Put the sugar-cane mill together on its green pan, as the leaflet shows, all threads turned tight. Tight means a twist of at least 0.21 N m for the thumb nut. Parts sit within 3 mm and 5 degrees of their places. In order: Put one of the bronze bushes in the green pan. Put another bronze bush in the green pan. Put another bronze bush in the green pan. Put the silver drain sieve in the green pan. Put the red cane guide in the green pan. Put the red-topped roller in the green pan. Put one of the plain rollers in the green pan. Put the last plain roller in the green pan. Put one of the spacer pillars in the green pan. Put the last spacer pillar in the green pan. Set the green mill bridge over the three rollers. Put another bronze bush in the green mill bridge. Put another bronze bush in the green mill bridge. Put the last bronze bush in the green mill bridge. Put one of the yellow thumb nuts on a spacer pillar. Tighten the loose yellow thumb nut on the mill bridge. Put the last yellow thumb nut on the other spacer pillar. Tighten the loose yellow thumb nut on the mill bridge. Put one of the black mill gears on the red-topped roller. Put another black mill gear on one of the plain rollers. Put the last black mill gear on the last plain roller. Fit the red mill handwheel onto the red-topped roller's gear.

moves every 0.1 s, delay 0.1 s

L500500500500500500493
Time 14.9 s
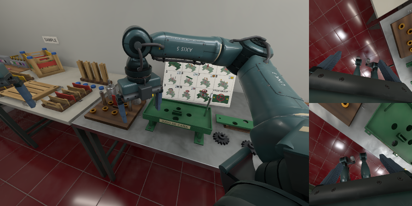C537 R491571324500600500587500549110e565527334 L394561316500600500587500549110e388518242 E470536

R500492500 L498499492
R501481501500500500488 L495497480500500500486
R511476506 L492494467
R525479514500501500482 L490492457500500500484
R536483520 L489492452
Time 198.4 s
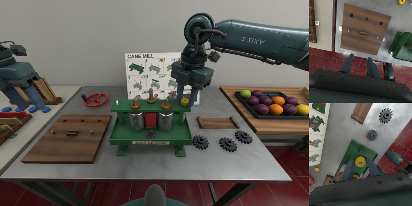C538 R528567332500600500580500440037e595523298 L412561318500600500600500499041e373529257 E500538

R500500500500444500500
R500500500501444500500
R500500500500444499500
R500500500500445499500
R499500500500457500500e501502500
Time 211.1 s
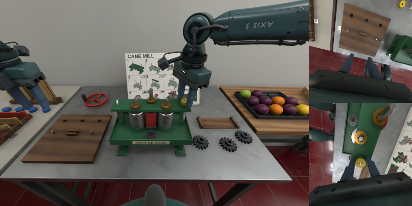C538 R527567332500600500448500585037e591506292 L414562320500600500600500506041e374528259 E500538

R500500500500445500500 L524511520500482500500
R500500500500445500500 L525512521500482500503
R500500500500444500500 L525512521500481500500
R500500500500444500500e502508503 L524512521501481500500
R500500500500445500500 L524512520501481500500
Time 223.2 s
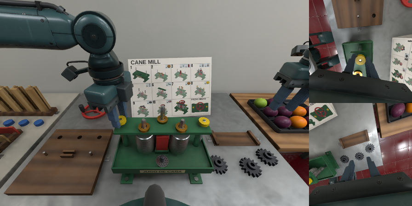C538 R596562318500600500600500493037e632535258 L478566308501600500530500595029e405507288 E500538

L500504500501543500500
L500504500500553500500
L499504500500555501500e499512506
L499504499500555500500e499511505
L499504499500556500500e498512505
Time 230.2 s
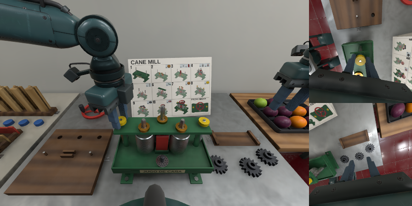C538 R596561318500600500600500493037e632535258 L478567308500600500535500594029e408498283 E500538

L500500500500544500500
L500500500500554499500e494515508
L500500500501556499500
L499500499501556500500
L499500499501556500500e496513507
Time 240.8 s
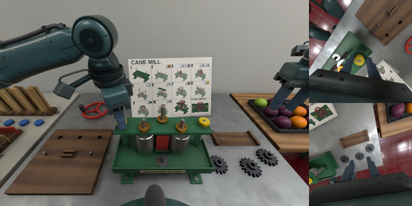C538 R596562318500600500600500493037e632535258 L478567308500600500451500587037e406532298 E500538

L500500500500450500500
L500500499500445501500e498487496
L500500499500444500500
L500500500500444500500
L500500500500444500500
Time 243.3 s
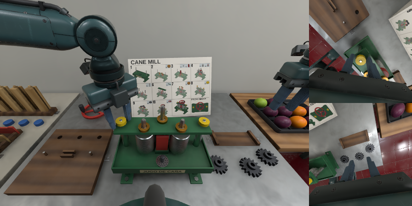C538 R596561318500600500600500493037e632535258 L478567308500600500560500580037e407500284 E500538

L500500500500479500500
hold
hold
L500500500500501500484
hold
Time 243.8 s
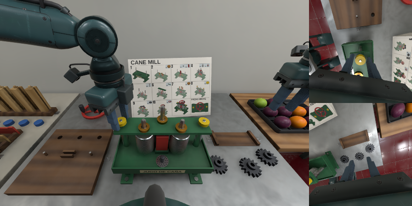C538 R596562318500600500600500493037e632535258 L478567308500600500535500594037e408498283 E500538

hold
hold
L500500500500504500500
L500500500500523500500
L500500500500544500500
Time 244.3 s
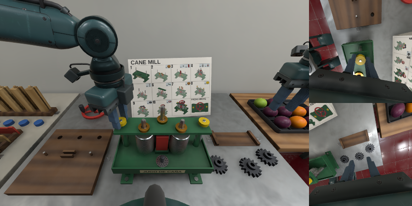C538 R596562318500600500600500493037e632535258 L478567308500600500537500593027e408499283 E500538

L500500500500554500500e495514508
L499500500500555500500
L499500500501555500500
L499500500501556500500e496513506
L499500499500556500500
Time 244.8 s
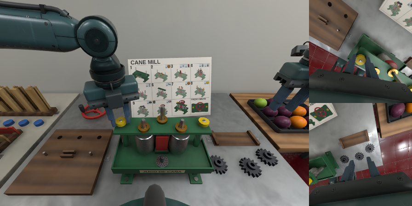C538 R596562318500600500600500493037e632535258 L478567308500600501599500515027e405508288 E500538

L498500499500556500500
L498500499500556500500e497512505
L498500500500556500500
L498500500500555501500
L497500500500555501500e499511505
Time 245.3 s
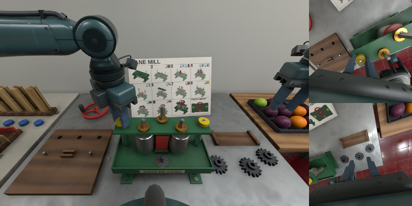C538 R595562318500600500600500493037e632535258 L478567308501600500570500428027e404513291 E500538

L497500500501556500500
L497500500501556500500
L497500500501556501500e500509504
L497500501501556501500
L497500501501555501500
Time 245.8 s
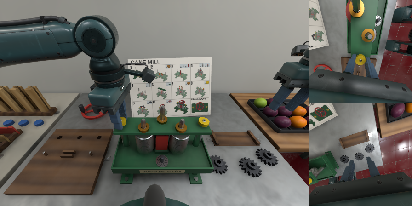C538 R595562318500600500600500493037e632535258 L479567308501600500473500404027e404520294 E500538

L497500501501555500500e501509503
L497500501501556500500
L497500501501556500500
L497500501501555500500e499508502
L498500502501555500500
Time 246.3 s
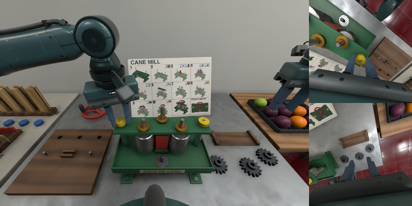C538 R595562318500600500600500493037e632535258 L478567308500600499403500475027e405526296 E500538

L498500502501556500500
L498500502501556500500e499509502
L498499501501556500500
L498499501501552500500
L498499501500532500500
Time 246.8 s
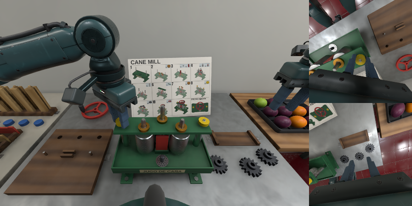C538 R596561318500600500600500493037e632535258 L478567308500600500430500571027e405530298 E500538

L498499501500512500500
hold
hold
L499499501500499500510
hold
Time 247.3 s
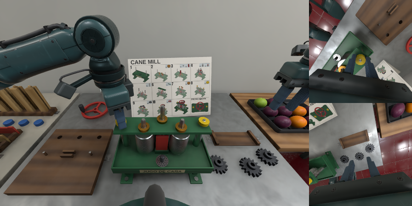C538 R595561318500600500600500493037e632535258 L478567308500600500454500589027e406532299 E500538

hold
L500500500
L500500500500496500500
L500500500500477500500e498494498
L500500500500456500500
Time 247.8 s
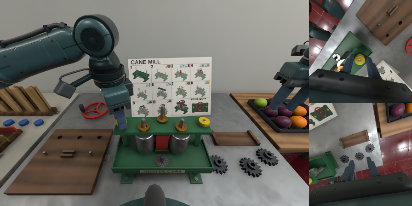C538 R596561318500600500600500493037e632535258 L478567308500600500451500587037e406532298 E500538

L500500500500447500500
L500500500500445500500e498489496
L500500500500445500500
L500500500500445500500
L500500500499445500500e499489496
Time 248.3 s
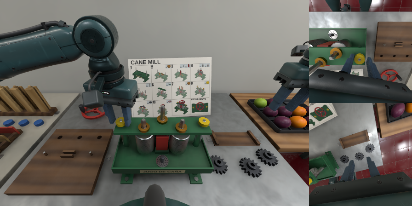C538 R596562318500600500600500493037e632535258 L478567308500600500400500503037e404527296 E500538

L500500500499444500500
L500499500500444501500
L500500500500445500500e500489496
L500500500500445500500
L500500500500445500500
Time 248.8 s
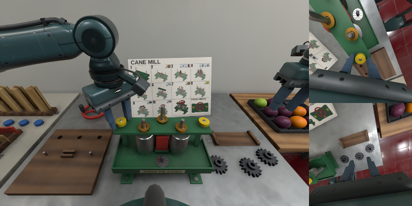C538 R596562318500600500600500493037e632535258 L478567308500600500439500421037e404522295 E500538

L500500500499445500500e501489495
L500500500499445500500
L500499500500445500500
L501500500500445500500e501487495
L500500500499445500500
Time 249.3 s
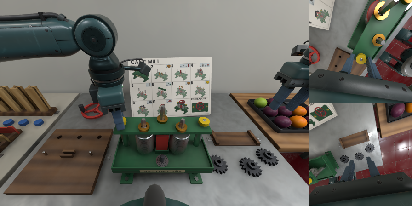C538 R596561318500600500600500493037e632535258 L478567308500600500546500411037e404514291 E500538

L500500500499445500500
L500500500500445500500e502487494
L500500500500445500500
L500499499500445500500
L500500500499445500500e503486493
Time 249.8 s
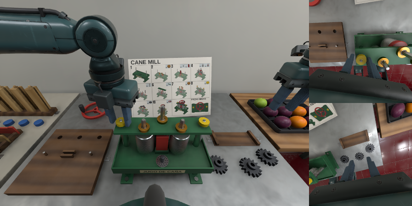C538 R596562318500600500600500493037e632535258 L478567308500600500599500484037e405509289 E500538

L501500500499445500500
L500500500500448500500
L500500500500468500500
L500500500500489500500
L500500500500498500500
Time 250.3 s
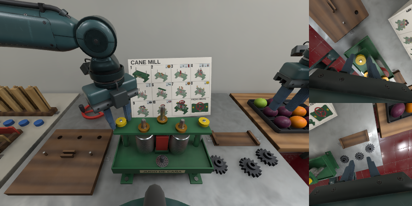C538 R596562318500600500600500493037e632535258 L478567308500600500575500567037e406503286 E500538

hold
hold
L500500500500500500478
hold
hold
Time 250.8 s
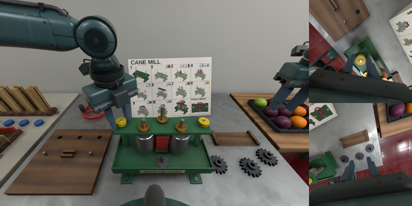C538 R596562318500600500600500493037e632535258 L478567308500600500573500568029e406503286 E500538

hold
L499500500500504500500
L499500500500523500500e499503501
L499500500500543500500
L499500500500553500500
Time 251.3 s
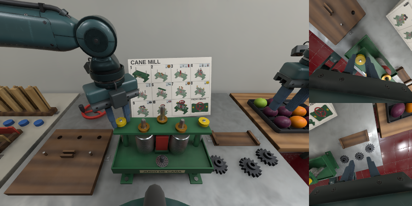C538 R596562318500600500600500493037e632535258 L478567308500600500591500541029e406505287 E500538

L499500499501555500500e497513507
L499500499501555500500
L498500499500554500500
L498500499500554500500e498512505
L498500499500555500500
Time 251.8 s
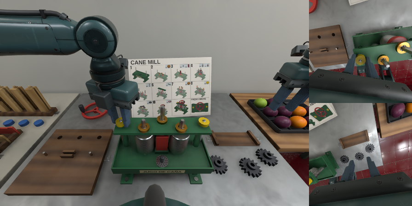C538 R595562318500600500600500493037e632535258 L478567308500600500583500445029e404512290 E500538

L497500500500555500500
L497500500500555500500e498511504
L497500500500555500500
L497499500500555501500
L497499500501554501500e500510504
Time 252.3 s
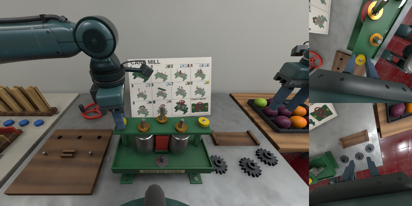C538 R596562318500600500600500493037e632535258 L479567308501600500507500400029e404517293 E500538

L497499501501554500500
L497499501501555500500e499509503
L497499501501555501500
L497499501501555501500
L497499501501554500500e500508502
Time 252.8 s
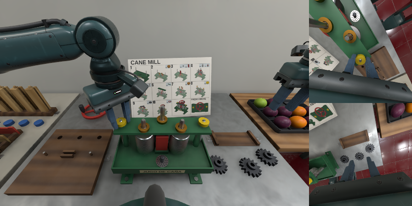C538 R595562318500600500600500493037e632535258 L478567308500600499419500441029e404523295 E500538

L497499502501554500500
L498499500501555500500
L498499499501556500500
L498499499500553500500e500507502
L497500499500534501500
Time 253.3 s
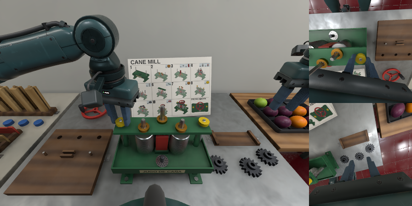C538 R595562318500600500600500493037e632535258 L478567308501600500407501536030e405529297 E500538

hold
L498500500500504500500
hold
hold
L498500500500510501500
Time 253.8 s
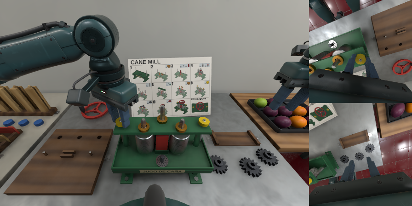C538 R595561318500600500600500493037e632535258 L478567308501600500416501554029e405529297 E500538

L498500500500518501500
L498500501500514500500
L498500501500506500500
hold
hold
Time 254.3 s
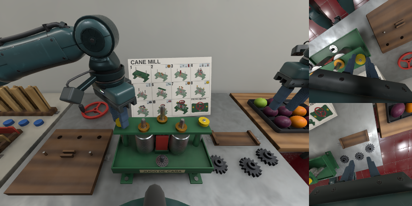C538 R595561318500600500600500493037e632535258 L478567308501600500426501567028e405530298 E500538

L498500501500500501510
L498500501500500501509
hold
hold
hold
hold
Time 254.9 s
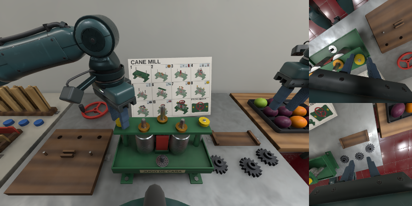C538 R596561318500600500600500493037e632535258 L478567308500600500426500567037e405530298 E500538

L500500500500478500500
L500500500500456500500
L500500500500448500500e497489496
L500500500500447500500
L500499500500447500500
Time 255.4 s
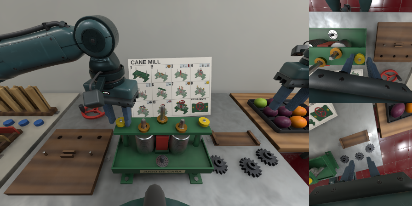C538 R596562318500600500600500493037e632535258 L478567308500600500401500512037e405528297 E500538

L500500500500447500500e499490496
L500500500500447500500
L500500500500447500500
L500500500499446500500e500489496
L500500500499446500500
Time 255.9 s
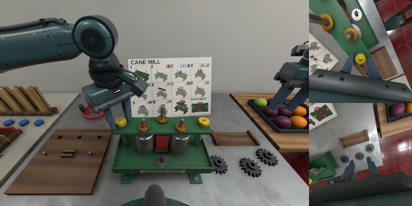C538 R596562318500600500600500493037e632535258 L478567308500600500444500417037e404522295 E500538

L500499500500447500500
L500500500500447500500e500489495
L500500500500447500500
L500498500499451500500
L500492500499469500500
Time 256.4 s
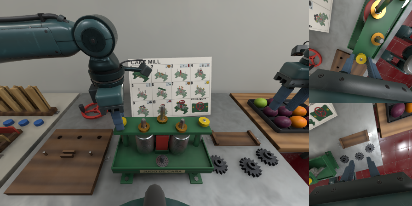C538 R596561318500600500600500493037e632535258 L478567308500600501529500404037e404517292 E500538

L500486500
L497481500500497500500e499489494
L492481501500496500500
L481489502500490500500
L471498504500485500500
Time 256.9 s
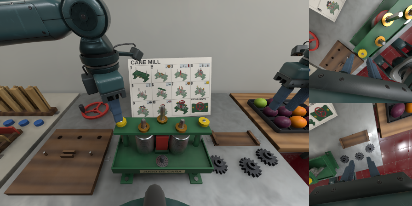C538 R595562318500600500600500493037e632535258 L474559309500600500553500415037e401513288 E500538

L466502504500482500500
L466501504500481501500
L466501504500481501500
R501502500 L466502505500482500500e479506479
R504512498 L466502505500482500500
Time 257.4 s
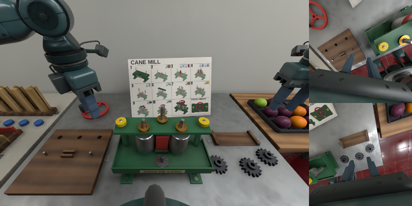C538 R596562318500600500600500493037e632535258 L455560311500600500579500438037e388517278 E500538

R508525495500500500503 L466501504500481500500
R512538493 L466501504500481501500
R514545492500501500500 L466501504500482501500
R515549491 L466501505500482500500
R515549491500501500503 L466502505500481500500
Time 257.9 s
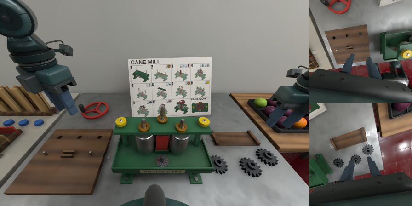C538 R601579314500600500600500492040e635540250 L439560313500600501594500466037e381521269 E500538

R515549491 L466502504499481500500
R515547492 L468502504499483501500
R512537493 L474501503500486501500
R508525495 L482501502500490501500e495502490
R505515498 L489500502500494500500
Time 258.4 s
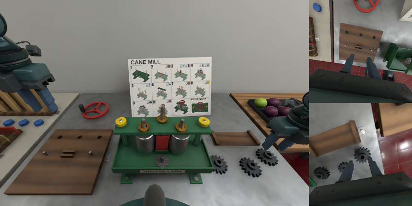C538 R608603310499600500600501491043e637544240 L422561315500600500600500497037e375527261 E500538

R503508499 L494500502500497500500
R501503499
R500501500
hold
hold
hold
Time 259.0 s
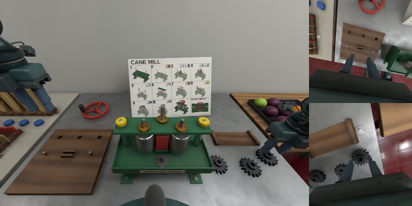C538 R610607310500600500600500491043e637545239 L420561316500600500600500501037e374527259 E500538

R500510499
R500519499
R500517499500501499500
R500509500
hold
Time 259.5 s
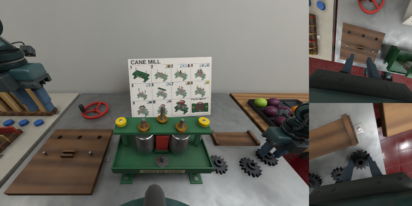C538 R610613309500600500600500491043e637545240 L420561316500600500600500500037e374527259 E500538

hold
R500500500500500500460
R500500500500500500460
R500500500500500500460
R500500500500500500466
hold
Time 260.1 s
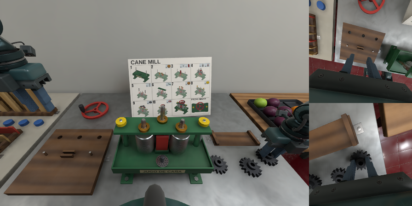C538 R610613309500600500600500490028e637545240 L420561316500600500600500500037e374527260 E500538

hold
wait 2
R496488500
R490476500
R477467502
R466464503500499500500
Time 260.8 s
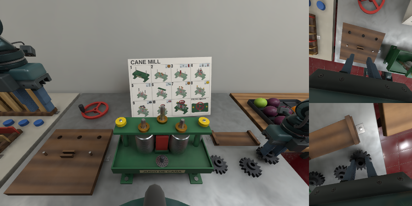C538 R608608309500600500600500491028e637545240 L420561316500600500600500500037e374527259 E500538

R461463503
R461464503e495491525 Le500500500
R461465503
R461464503
R461464503500499500500
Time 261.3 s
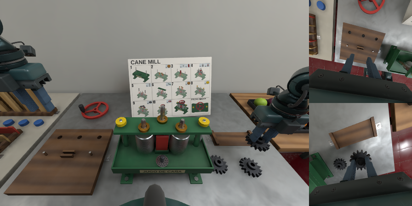C538 R585587311501600500600499491028e633540256 L420561316500600500600500500037e374527260 E500538

R461464503
R460465503
R461465503e481478532
R461465503500499501500
R460465503
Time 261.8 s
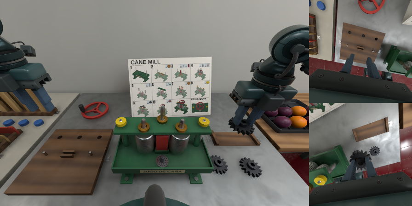C538 R564568312501600500600499492028e624530274 L420561316500600500600500500037e374527259 E500538

R458470503
R455475504e468477529
R452480504500499500500e465470524
R450482504e463471521
R450483504e459477521
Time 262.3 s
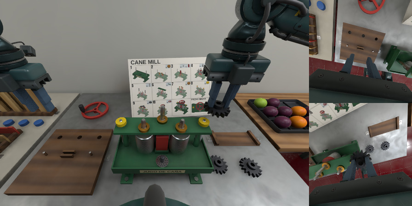C538 R539554314501600500600499494028e605516289 L420561316500600500600500500037e374527259 E500538

R452485504e459482519
R461491503 L500499500
R473497502
R485500502
R492500501
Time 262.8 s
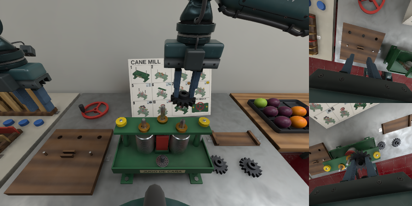C538 R520549316501600500600499494028e590511295 L420561316500600500600500500037e374527260 E500538

R496499500500499500500
R499499500
hold
hold
hold
hold
